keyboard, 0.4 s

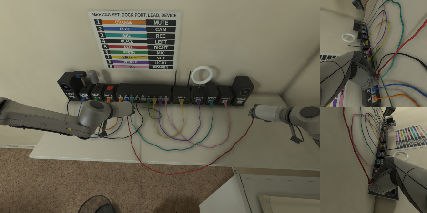R 471 553 453, 25 77 59, -92 0 39, 0, tips 17 40 135, 17 62 136, 7 49 68, -11 46 60. L -175 553 474, -21 77 61, -95 -1 -33, 0, tips 17 -39 134, 17 -61 136, 7 -49 68, -11 -46 61. Base. Head 0 47. Camera 631, 0 73 68, 100 0 0

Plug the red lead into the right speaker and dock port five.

R> a3 f7 w44 q14 L> d51 f5 w45 e15
